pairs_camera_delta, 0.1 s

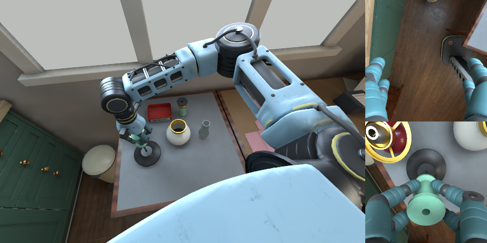R -163 61 519, 0 56 83, 98 15 -9, 12, tips 19 -15 129, 19 14 130, -19 15 130, -19 -14 130. L -518 150 96, 0 56 83, 88 -39 26, 112, tips 19 66 131, 19 -66 131, -19 -66 131, -19 66 131. Base. Head -28 56. Camera 625, 0 -56 -83

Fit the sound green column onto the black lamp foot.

R: position x=+1 y=+28 z=+42 rotation rx=+0.0 ry=-0.1 rz=+0.0 grip=-12 thumb thumb_x=-1 thumb_y=+10 thumb_z=-4 index index_x=+1 index_y=-16 index_z=-7 middle middle_x=+1 middle_y=-18 middle_z=-8 ring ring_x=+1 ring_y=+17 ring_z=-8 | L: position x=+0 y=+0 z=+0 rotation rx=+0.0 ry=-0.1 rz=+0.0 | base forward=+0 left=+0 turn_left=+0.0 | head pan=+0.2 tilt=+0.0
